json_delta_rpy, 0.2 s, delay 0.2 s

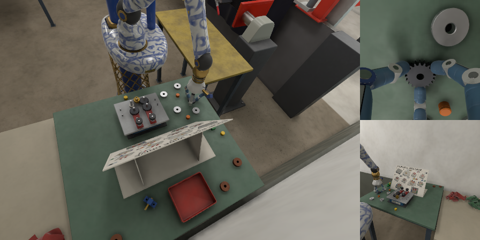R 467 187 14, 1 0 -100, -24 -97 0, 35, tips 0 -25 146, 22 13 146, -23 14 146. Base. Camera 914 -191 725, -42 31 -85, 42 90 12

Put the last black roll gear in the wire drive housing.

{"arm": {"position": {"x": 0.0, "y": 0.2, "z": 5.0}, "grip": 0.13}}
